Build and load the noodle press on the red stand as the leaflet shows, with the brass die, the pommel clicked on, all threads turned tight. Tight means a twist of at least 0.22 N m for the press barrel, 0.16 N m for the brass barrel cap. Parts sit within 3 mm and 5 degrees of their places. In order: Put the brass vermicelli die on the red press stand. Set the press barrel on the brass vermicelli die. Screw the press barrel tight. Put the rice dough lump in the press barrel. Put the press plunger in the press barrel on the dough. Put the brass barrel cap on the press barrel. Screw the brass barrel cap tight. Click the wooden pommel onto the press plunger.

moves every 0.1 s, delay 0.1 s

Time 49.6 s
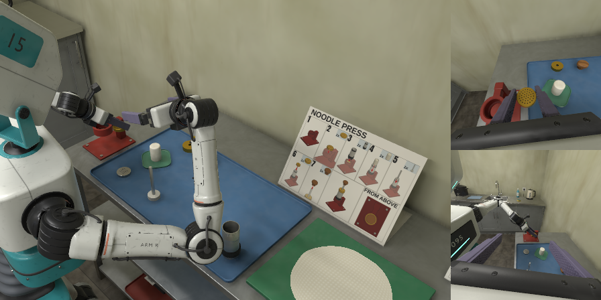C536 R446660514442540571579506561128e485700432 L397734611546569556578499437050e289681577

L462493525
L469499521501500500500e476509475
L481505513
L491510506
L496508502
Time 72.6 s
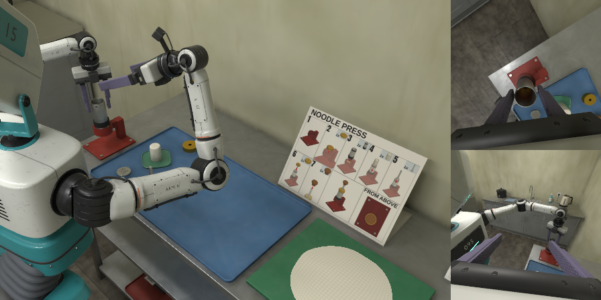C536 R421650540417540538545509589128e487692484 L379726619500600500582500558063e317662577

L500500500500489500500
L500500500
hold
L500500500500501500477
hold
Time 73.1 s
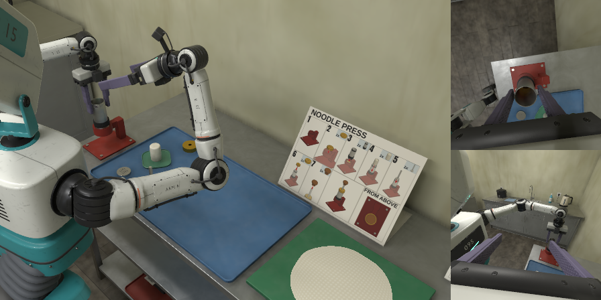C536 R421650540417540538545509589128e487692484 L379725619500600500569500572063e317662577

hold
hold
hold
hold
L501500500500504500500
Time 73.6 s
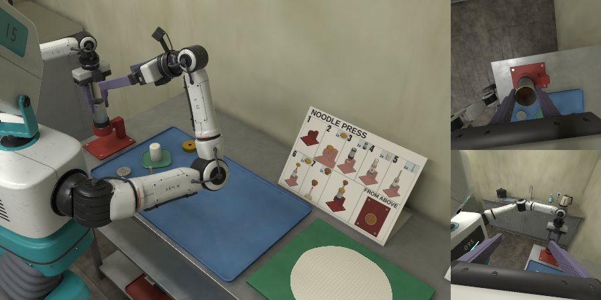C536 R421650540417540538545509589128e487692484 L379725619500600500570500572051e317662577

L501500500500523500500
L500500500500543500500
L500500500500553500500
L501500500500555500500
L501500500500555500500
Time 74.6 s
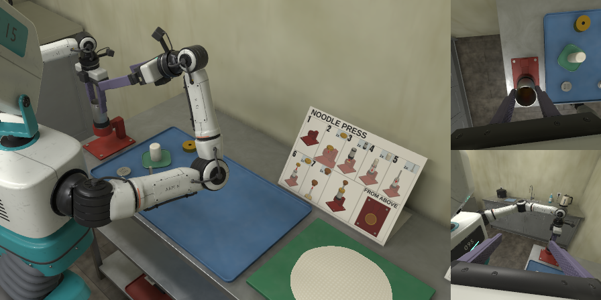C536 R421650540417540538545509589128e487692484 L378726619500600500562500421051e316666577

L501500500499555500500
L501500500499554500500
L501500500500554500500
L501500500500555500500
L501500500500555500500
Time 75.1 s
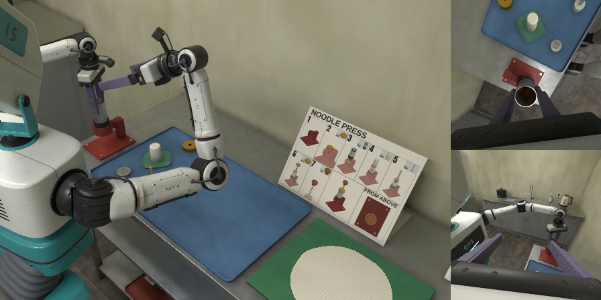C536 R421650540417540538545509589128e487692484 L378726619500600500464500407051e316666578

L501500500500555500500
L501500500500555500500
L501500500500555501500
L501500500500555501500
L501500500500551501512
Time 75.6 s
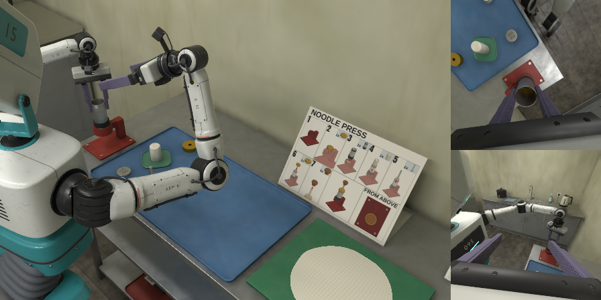C536 R421650540417540538545509589128e487692484 L379726619500600500401500485051e316668578

L501500500500531501500
L501500500500511501500
hold
L499500500500496501500e500496499
L499500500500476500500e499494499
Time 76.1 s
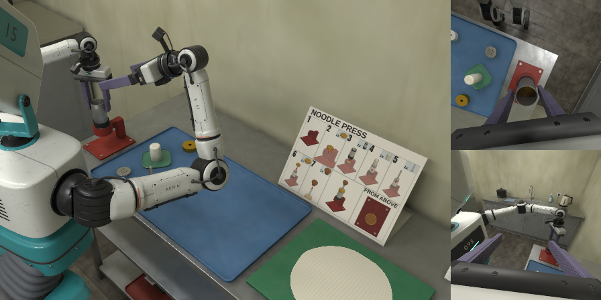C536 R422650540417540538545509589128e487692484 L379726619500600500403500523063e317668578

L500500500500456500500
L500500500500447500500
L500500499500445500500
L500500500500445500500
L500500500500445500500
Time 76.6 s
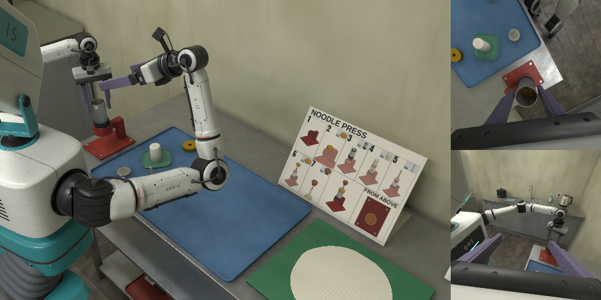C536 R421650540417540538545509589128e487692484 L379726619500600500419500441063e317666578

L500500500500445500500
L500500500501445500500
L500500500501445500500
L500500500500446500500
L500500500500446500500
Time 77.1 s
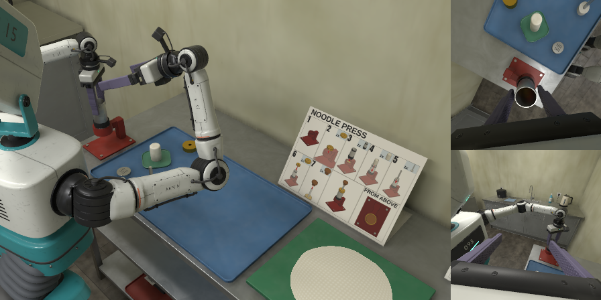C536 R421650540417540538545509589128e487692484 L379726619500600500511500401063e317666578

L500500500500445500500
L500500500500445500500e498495498
L500500500501445500500
L500500500501445500500
L500500500500445500500
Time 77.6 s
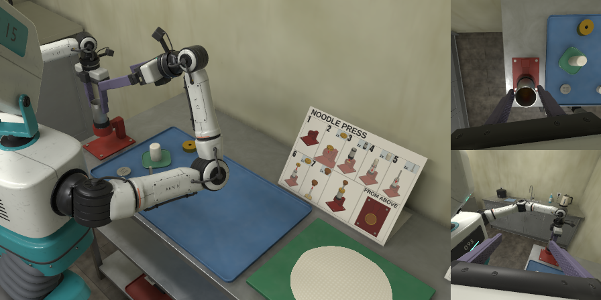C536 R421650540417540538545509589128e487692484 L379726619500600500591501459063e317664577

L500500500500446500500
L500500500500446500500
L500500500500445500500
L500500500500449500500
L500500500500468500500
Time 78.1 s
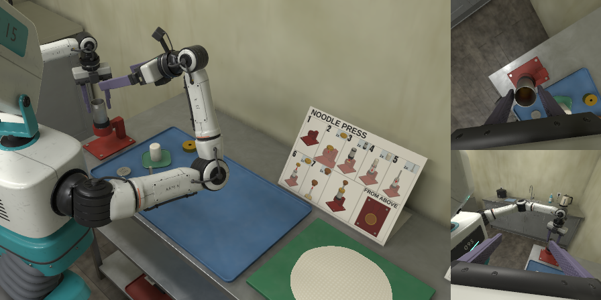C536 R421650540417540538545509589128e487692484 L379726619500600500582500558063e317664577

hold
hold
L500500500500500500477
hold
hold
hold
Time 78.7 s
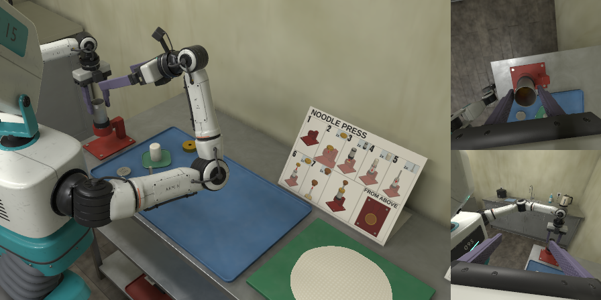C536 R421650540417540538545509589128e487692484 L379726619500600500569500572062e317663577

hold
hold
L500500500500504500500
L500500500500523500500
L500500500500543500500e500499500
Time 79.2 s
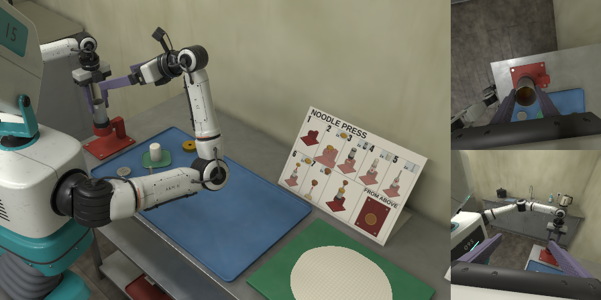C536 R421650540417540538545509589128e487692484 L379726619500600500579500561051e317664577

L500500500500551500500
L501500500500553500500
L501500501500553500500
L501500501500553500500
L501500500500553500500
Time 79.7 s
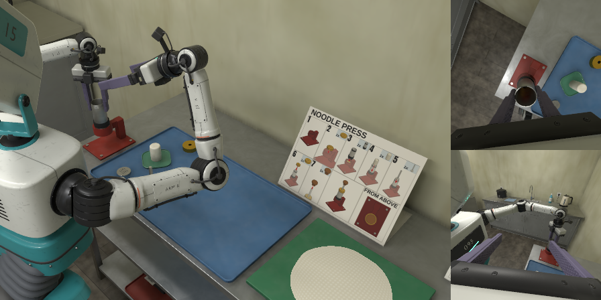C536 R421650539417540538545509589128e487692484 L378726619500600500594500466051e316665577

L501500500500553500500
L501500500500554500500
L501500500500554500500
L501500500500553500500
L501500500499553500500
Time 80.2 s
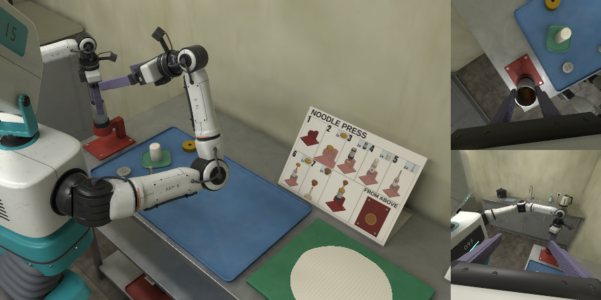C536 R421650540417540538545509589128e487692484 L378726619500600501521501402051e316666578

L501500500499553500500e503498500
L501500500500553500500
L501500500500554500500
L501500500500554500500
L501500500500553500500
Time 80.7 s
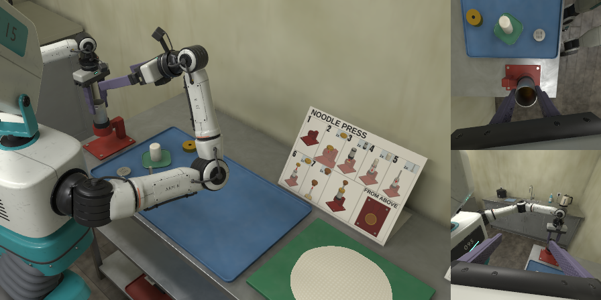C536 R421650540417540538545509589128e487692484 L378726619500600500428500431051e316667578

L501500500500553500500
L501500499500553501500
L501500499500549501500
L501500499500531501500
hold
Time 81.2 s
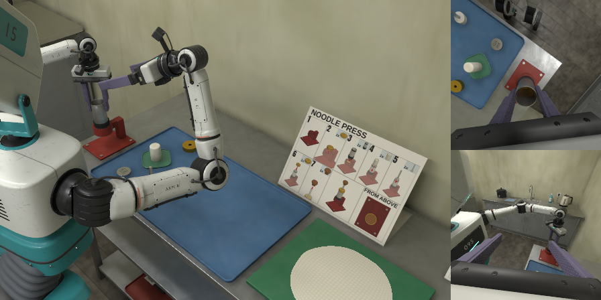C536 R421650540417540538545509589128e487692484 L379727619500600500401500510051e316668578

L501500499500502501500
hold
hold
L501500499500506501500
L501500499500513501500
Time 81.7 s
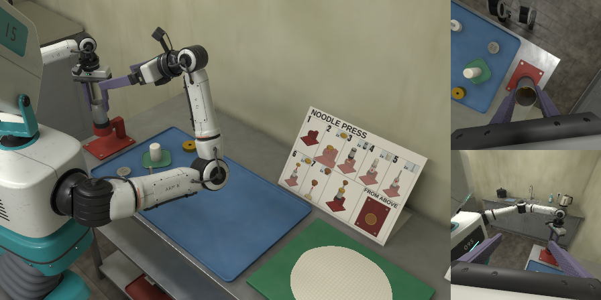C536 R421650540417540538545509589128e487692484 L379727619500600500401500516051e316668578

L501500499500516501500
L500500499500516501500
L500500499500516501500
L500500499500516501500
L501500500500517500500
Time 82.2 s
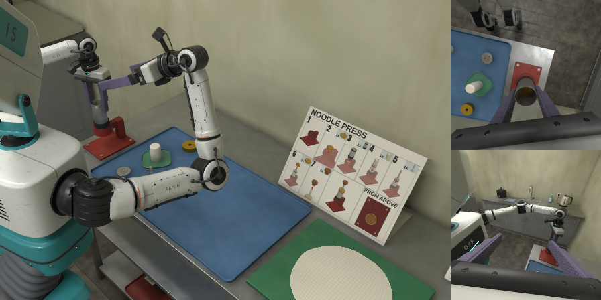C536 R421650540417540538545509589128e487692484 L378727619500600500410500544051e316668578

L501500500500517500500
L500500500500499500500
hold
hold
hold
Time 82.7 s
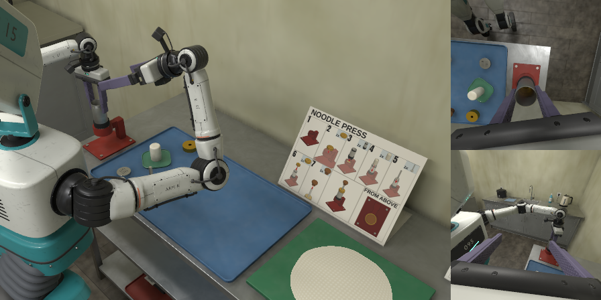C536 R421650540417540538545509589128e487692484 L379727619500600500414500550050e316669578

hold
L500500500500498500524
hold
hold
hold
L500500500500498500500
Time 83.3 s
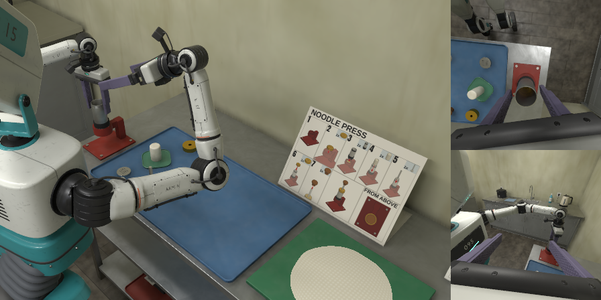C536 R421650540417540538545509589128e487692484 L379727619500600500413500549074e316669578

L500500500500481500500
L500500500500459500500
L500500500500448500500
L500500500500445500500
L500500500500445500500
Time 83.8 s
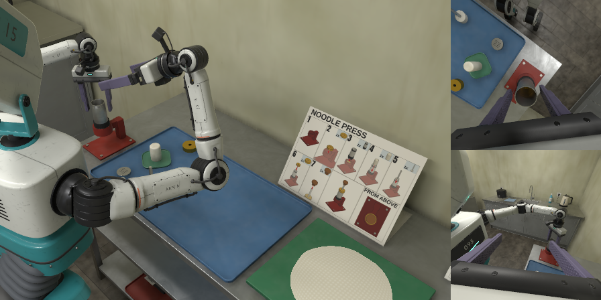C536 R421650540417540538545509589128e487692484 L379727619500600500402500479074e316668578

L500500500500445500500
L500500500500445500500
L500500500500445500500
L500500500500445500500e499495499
L500500500500445500500
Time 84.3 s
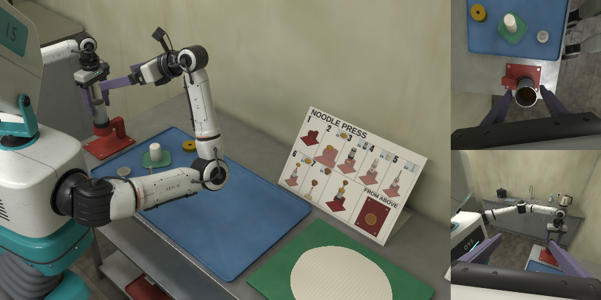C536 R421650540417540538545509589128e487692484 L379727619500600500470500405074e316667578

L500500500500446500500
L500500500500447500500
L501496500501464497500
L502491499503486494500
L504488499505497491500
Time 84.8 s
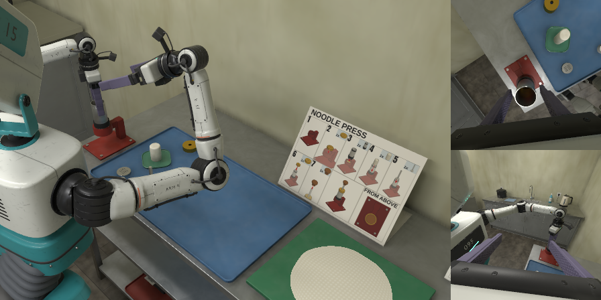C536 R422650540417540538545509589128e487692484 L379725619504600502542500409074e313666578

L510489500506500488500
L521497500507500485500
L532507498508500485500
L540514494508500485500
L545518486508500484489
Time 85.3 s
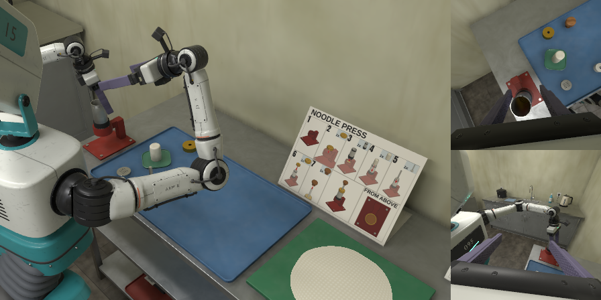C536 R421650540417540538545509589128e487692484 L392725618530594516543502410075e304670577

L542518481508500483500
L538514476508500483500e490514499
L536512473508500483500e492513499
L535510472507500483500e495515500
Re500501500 L535509473507500483500e499519500
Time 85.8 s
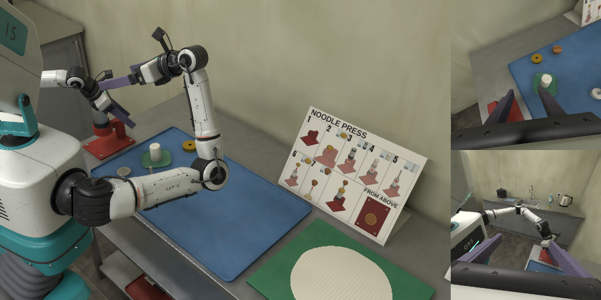C536 R421650540417540538545509589128e487692484 L413733605557577529544502410064e301678577

L534508475507500483500e504524500
L531509480506500485500e507526500
L526511486505500488500
L518513492504500492500
L510513498502500495500
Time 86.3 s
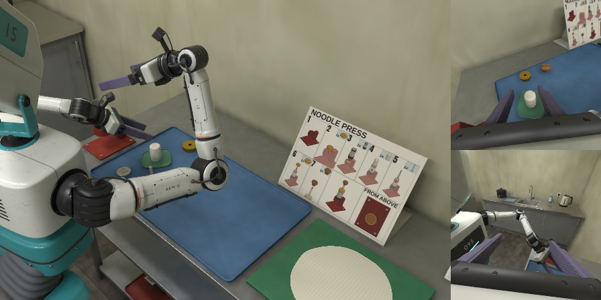C536 R422650540417540538545509589128e487692484 L429739595573558536544500410064e305692577

L504509501
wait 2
L500500501
hold
L502506501
L504513501
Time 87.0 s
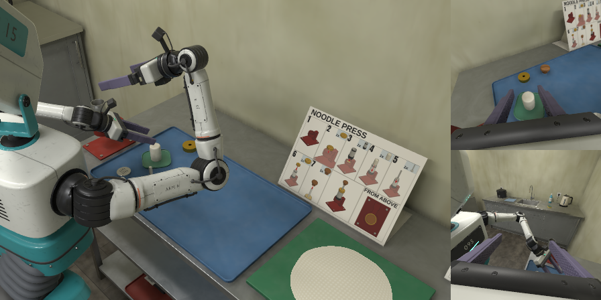C536 R421650540417540538545509589128e487692484 L430741595574556536544500410064e306695576

L505518502
L506519502
L505518502
L504515502e505505499
L503510502
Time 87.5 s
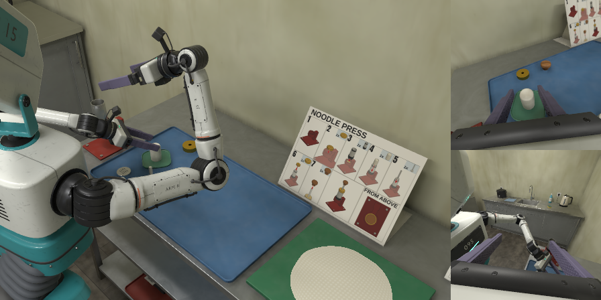C536 R421650540417540538545509589128e487692484 L433751596574557536544500410064e309700575

L503507502
L501505500
hold
hold
L500500500500500500466
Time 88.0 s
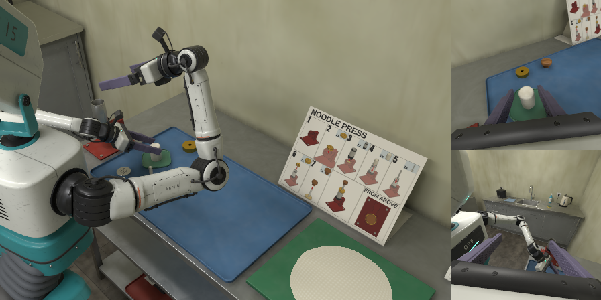C536 R421650540417540538545509589128e487692484 L433753597574556536544500410064e310701575

hold
hold
hold
hold
L500500501
hold
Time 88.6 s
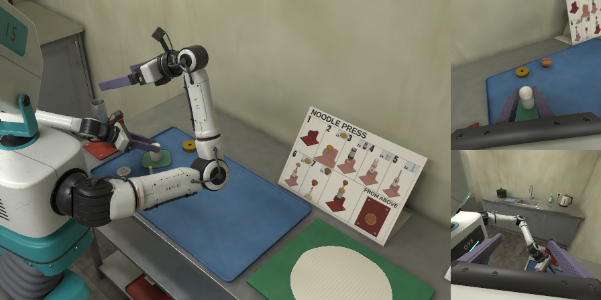C536 R421650540417540538545509589128e487692484 L433753597574556536544500410035e310701575

hold
L500500500
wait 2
L499490500
L497479501500499500500
L489470506500496500500
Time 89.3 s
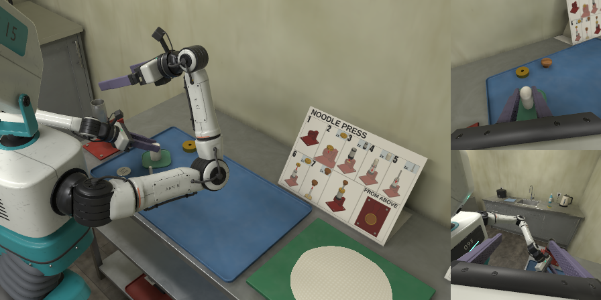C536 R421650540417540538545509589128e487692484 L433751597574557536544500410033e309699576

L480465510500493500500
L470464514500491500500
L464465516500490500500
L461467517500489500500e472482497
L462466517500489500500e475481496
